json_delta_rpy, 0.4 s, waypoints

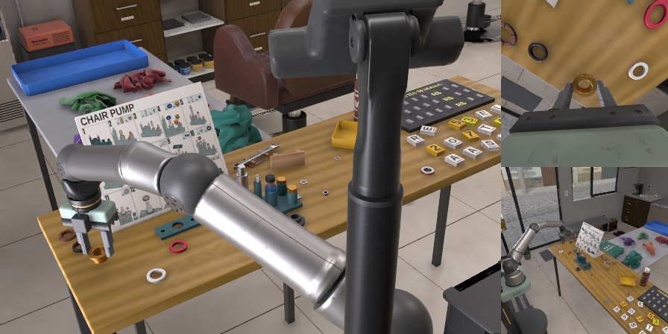R 665 283 62, 0 0 -100, -71 -70 1, 46. Base. Camera -423 479 861, 76 -41 -51, -51 -86 -6

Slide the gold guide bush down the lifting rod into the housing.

{"arm": {"position": {"x": -3.7, "y": -119.2, "z": 80.7}, "rotation": {"roll": -0.1, "pitch": 0.1, "yaw": 0.0}, "grip": 0.33}}
